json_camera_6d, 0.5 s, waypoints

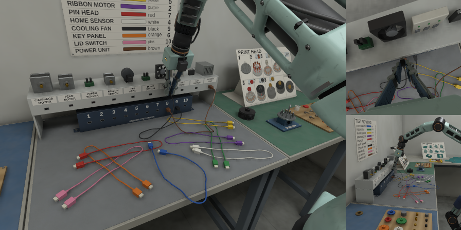R -12 -104 848, -20 68 71, 89 -18 42, 15. Base. Camera 1263, 6 -87 -49
{"arm": {"position": [-0.012, -0.104, 0.848], "rotation": [-0.407, -0.714, 0.569, 0.891, -0.175, 0.418], "gripper": 0.015}, "base": [0.000, 0.000, 0.000]}

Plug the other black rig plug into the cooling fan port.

{"arm": {"position": [-0.019, -0.108, 0.861], "rotation": [-0.405, -0.721, 0.562, 0.892, -0.175, 0.417], "gripper": 0.000}, "base": [0.000, 0.000, 0.000]}
